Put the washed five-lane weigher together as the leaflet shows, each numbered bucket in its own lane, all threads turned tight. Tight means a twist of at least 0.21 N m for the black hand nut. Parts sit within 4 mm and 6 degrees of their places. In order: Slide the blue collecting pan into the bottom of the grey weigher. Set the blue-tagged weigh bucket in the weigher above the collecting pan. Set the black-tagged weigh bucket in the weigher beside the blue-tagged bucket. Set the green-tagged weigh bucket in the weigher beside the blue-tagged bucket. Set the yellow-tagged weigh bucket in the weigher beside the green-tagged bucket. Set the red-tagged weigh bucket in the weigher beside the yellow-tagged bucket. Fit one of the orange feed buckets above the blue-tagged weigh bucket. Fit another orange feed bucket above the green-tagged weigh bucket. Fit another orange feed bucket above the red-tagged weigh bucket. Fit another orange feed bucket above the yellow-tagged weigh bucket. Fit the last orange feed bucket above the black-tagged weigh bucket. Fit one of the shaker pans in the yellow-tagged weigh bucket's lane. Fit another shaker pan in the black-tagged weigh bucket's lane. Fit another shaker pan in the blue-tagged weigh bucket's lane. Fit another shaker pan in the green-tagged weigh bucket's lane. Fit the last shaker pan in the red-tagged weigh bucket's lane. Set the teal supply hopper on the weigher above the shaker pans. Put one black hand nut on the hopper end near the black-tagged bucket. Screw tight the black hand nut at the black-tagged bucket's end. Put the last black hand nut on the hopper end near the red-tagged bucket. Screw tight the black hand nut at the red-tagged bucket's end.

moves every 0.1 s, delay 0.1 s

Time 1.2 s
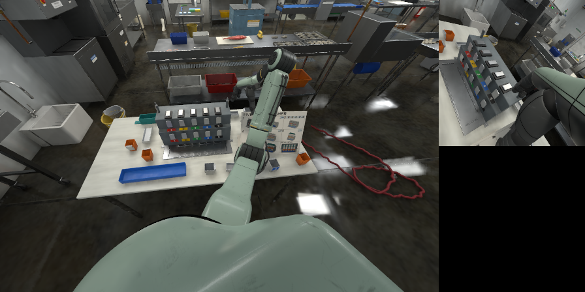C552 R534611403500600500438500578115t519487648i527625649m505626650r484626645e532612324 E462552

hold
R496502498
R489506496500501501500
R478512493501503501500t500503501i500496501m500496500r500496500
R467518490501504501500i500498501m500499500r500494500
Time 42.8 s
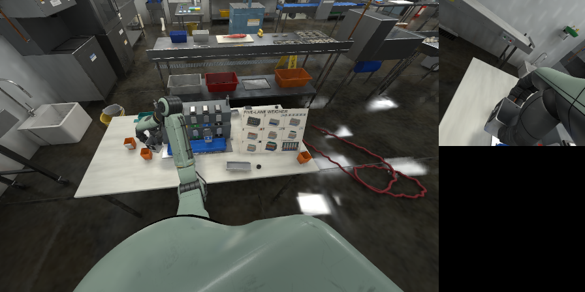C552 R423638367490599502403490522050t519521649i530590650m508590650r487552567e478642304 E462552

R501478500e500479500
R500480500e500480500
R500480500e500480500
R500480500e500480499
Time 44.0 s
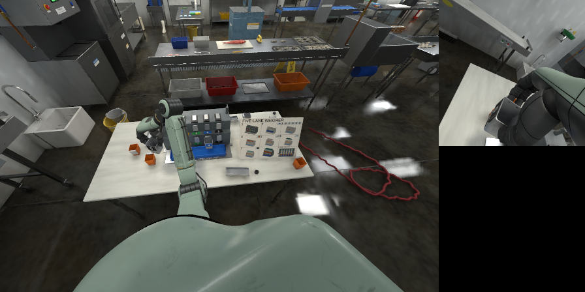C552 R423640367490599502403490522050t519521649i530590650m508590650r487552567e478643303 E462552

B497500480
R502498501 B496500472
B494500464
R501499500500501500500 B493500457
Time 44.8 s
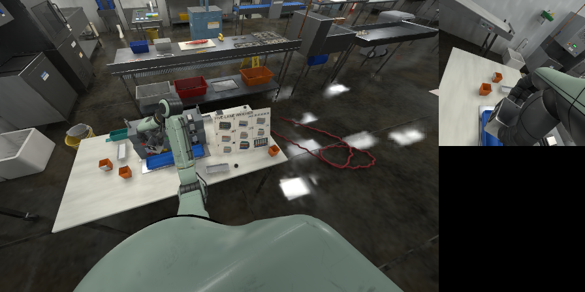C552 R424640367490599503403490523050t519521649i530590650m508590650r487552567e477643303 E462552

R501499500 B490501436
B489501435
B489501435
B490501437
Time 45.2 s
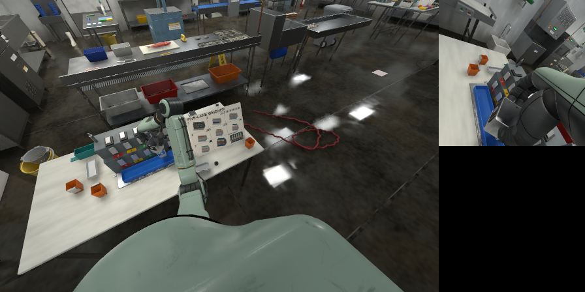C552 R424640367490599502403490523050t519521649i530590650m508590650r487552567e476643302 E462552

B490501438
B490501441
B491501446
B492500452
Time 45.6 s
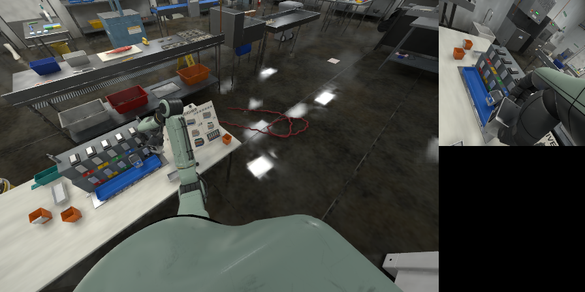C552 R424640367490599502403490523050t519521649i530590650m508590650r487552567e477643303 E462552

B493500458
B494500465
R499499499 B496500472
R499499499 B497500480
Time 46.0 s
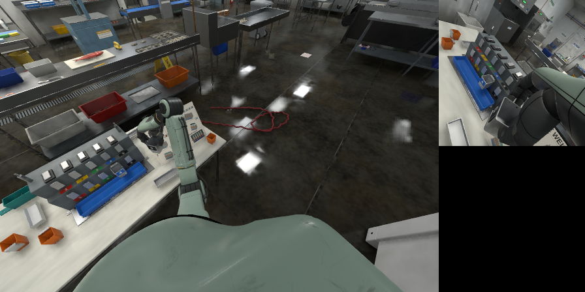C552 R424639367490599502403490523050t519521649i530590650m508590650r487552567e478643303 E462552

B498500488
R498500499 B501500495
B510500494
B523500488
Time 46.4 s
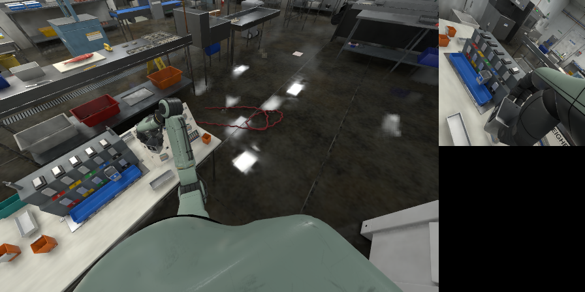C552 R423639367490599503403490523050t519521649i530590650m508590650r487552567e478643303 E462552

B535500480
R499502505 B545499474
B550499469
B552499469
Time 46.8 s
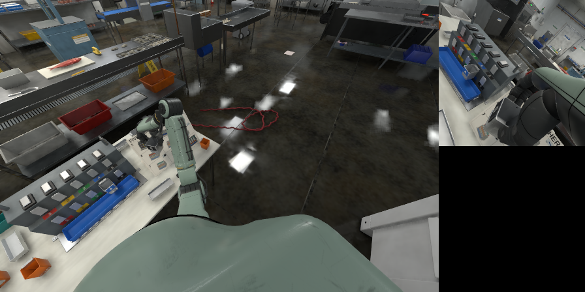C552 R424639367490599503403490523050t519521649i530590650m508590650r487552567e480643300 E462552

B550499471
B545499474
B537499479
B525500485
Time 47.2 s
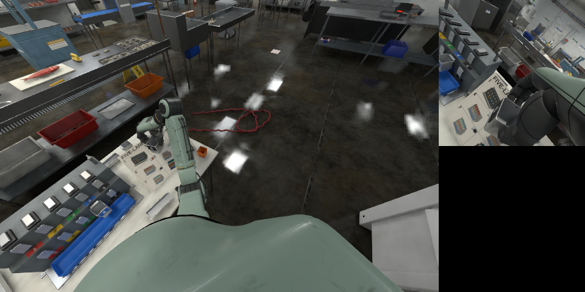C552 R424640367490600502403490523050t519521649i530590650m508590650r487552567e480643301 E462552

R501498498 B511500494
hold
hold
hold
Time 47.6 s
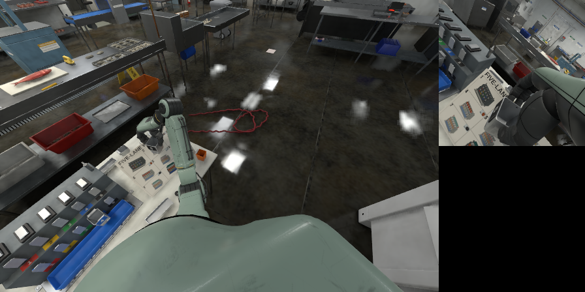C552 R423639368490599503403490523050t519521649i530590650m508590650r487552567e478643304 E462552

hold
hold
hold
hold
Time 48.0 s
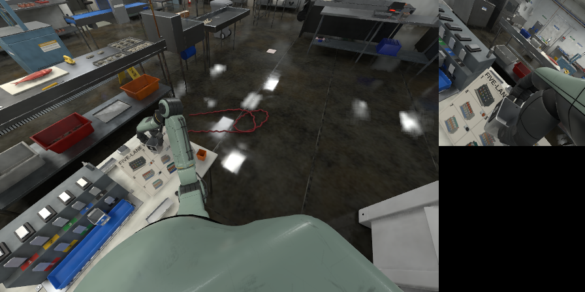C552 R423640367490600502403490523050t519521649i530590650m508590650r487552567e479643302 E462552

hold
hold
hold
E512499
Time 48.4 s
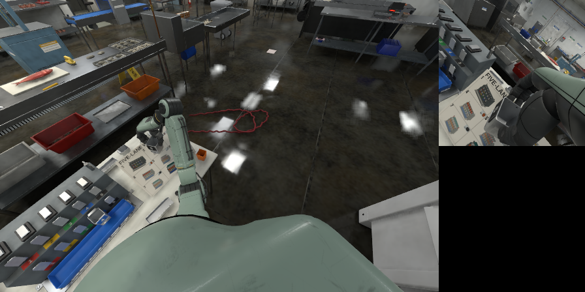C552 R423640367490599503403490523050t519521649i530590650m508590650r487552567e479643303 E462552

E537496
E569493
E601489
E626486
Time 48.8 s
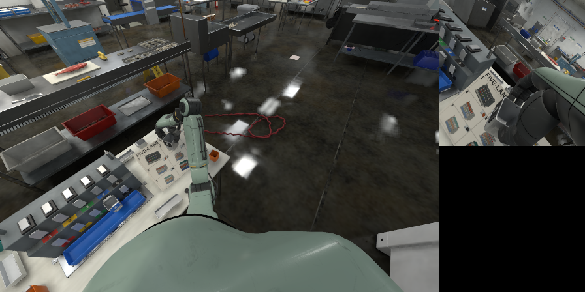C551 R449640380491599504409490540050t519521649i530590650m508590650r487552567e492643306 E472551

E640485
E642485
E631486
E609488
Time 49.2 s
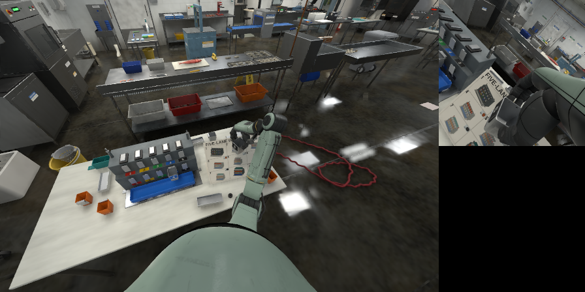C547 R542641384495599509447490584050t519521649i530590650m508590650r487552567e536645300 E507547

E577492
hold
hold
hold
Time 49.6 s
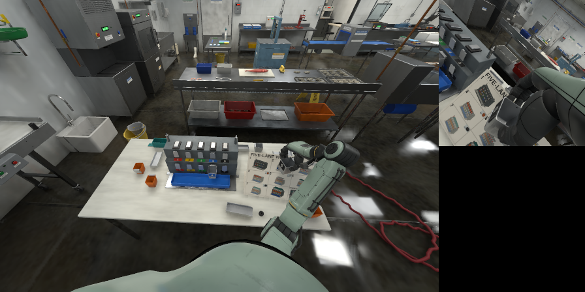C545 R590642364498599510477490597050t519521649i530590650m508590650r487552567e557645286 E525545

hold
hold
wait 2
R492501501500498500500
R482504502501495500500
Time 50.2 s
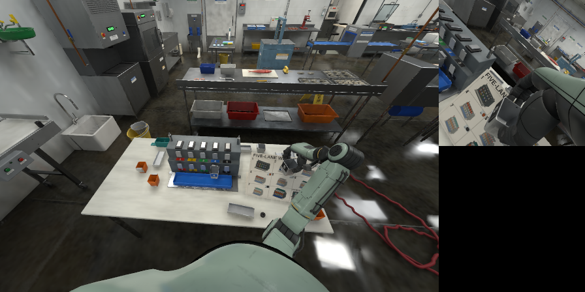C545 R591642363498599510478490597050t519521649i530590650m508590650r487552567e557645285 E526545

R470509503501493500500
R459514503501491500500
R449517502501488500500
R445519501501485500500
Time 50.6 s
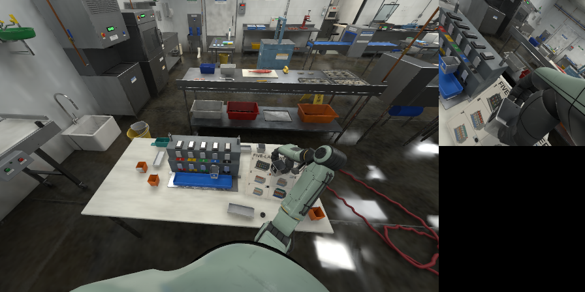C545 R576647364497599511466489593050t519521649i530590650m508590650r487552567e551649284 E526545

R445522501501480500500
R445524503501476501500
R448527509500473501500
R451529516499470500500
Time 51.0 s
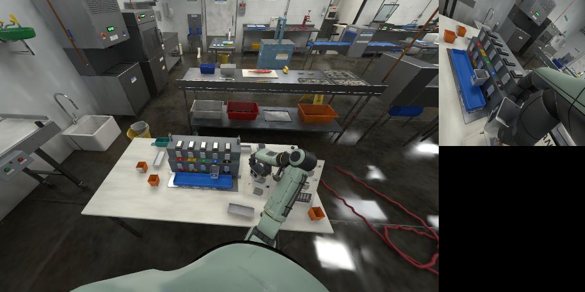C545 R552657365494599511439488578050t519521649i530590650m508590650r487552567e540655282 E526545

R454532522499469500500
R457533526499471500500
R462531527499474500500
R466530527500476500500
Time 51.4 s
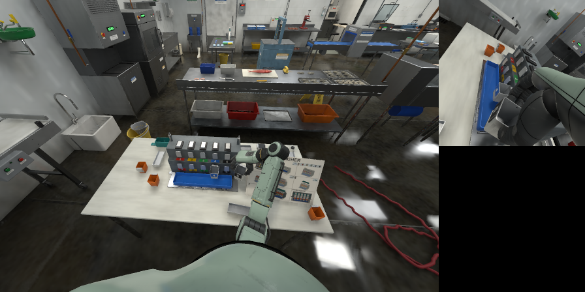C545 R531672375491599505411490543050t519521649i530590650m508590650r487552567e534653290 E526545

R469529526500479500500
R473527524500482500500t502516497m499493499
R479523520500486499500
R487518514501490499500
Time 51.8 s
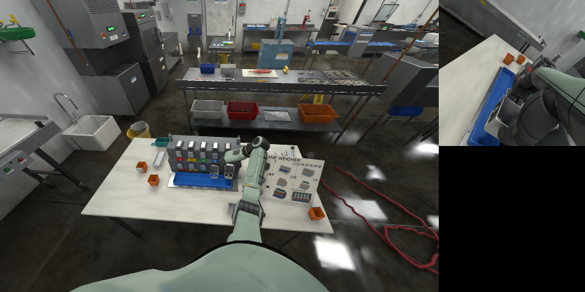C545 R518685385490600501401490514050t520522649i530590650m508591650r487552567e530645303 E526545

R493511507501494500500
hold
hold
R501499500
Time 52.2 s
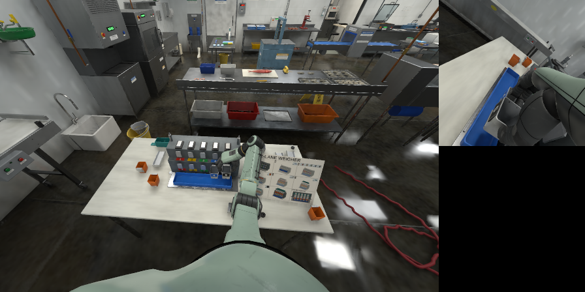C545 R516689388491600500401491507050t520522648i530591650m508591650r487552567e529641308 E526545

hold
hold
hold
R500499500
R500500502
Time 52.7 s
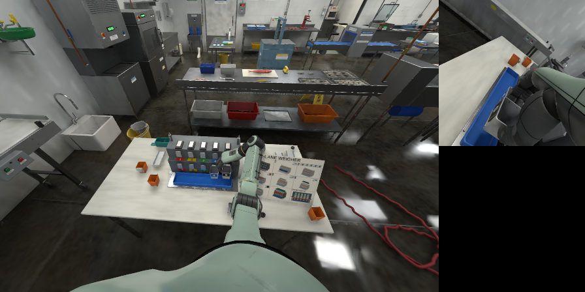C545 R516689388491600500401491507050t520522648i530591650m508591650r487552567e529641308 E526545

R500501504
R501502505t500516497i500493499m500492498
R501502505501500500500
R501502505
